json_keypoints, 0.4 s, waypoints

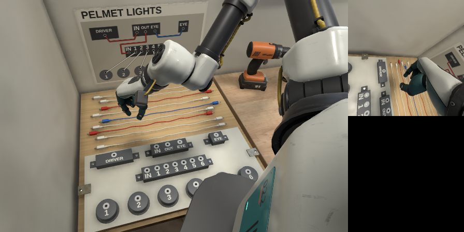R 384 -235 219, 0 0 -100, 100 0 0, 9, tips 15 30 124, 15 63 125, 6 44 74, -10 40 66, -21 39 59. Base. Camera 131 105 677, 24 -62 -74, -91 -40 4
{"arm": {"points": [384.6, -235.3, 339.3, 369.9, -235.1, 219.3, 398.9, -235.0, 219.3], "thumb": [14.8, 29.6, 124.3], "index": [15.3, 63.5, 125.5], "middle": [6.2, 43.7, 74.0], "ring": [-9.7, 40.4, 65.8], "little": [-21.2, 39.4, 59.2]}, "base": [0.0, 0.0, 0.000]}

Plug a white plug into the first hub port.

{"arm": {"points": [361.1, -348.2, 283.5, 357.1, -366.2, 164.0, 384.2, -375.6, 168.1], "index": [14.7, 64.2, 125.7], "middle": [6.1, 43.6, 73.9], "little": [-21.0, 39.4, 59.3]}, "base": [0.0, -0.1, 0.001]}
